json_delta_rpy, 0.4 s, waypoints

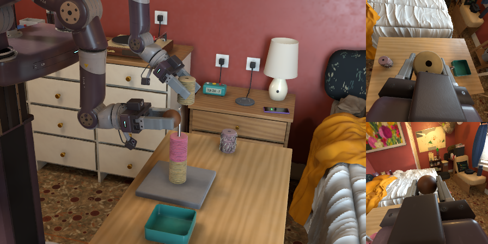R 577 -144 333, 99 8 11, 8 -100 0, 47. L 513 146 302, 82 -8 -57, -9 -100 0, 59. Base. Camera 963 -1058 776, -33 85 -41, 92 38 4

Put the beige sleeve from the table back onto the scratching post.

{"right": {"position": {"x": -0.1, "y": -0.3, "z": 0.0}, "grip": 0.39}, "left": {"position": {"x": 9.5, "y": -65.6, "z": 33.1}, "rotation": {"roll": 0.1, "pitch": 0.1, "yaw": -8.1}, "grip": 0.52}}
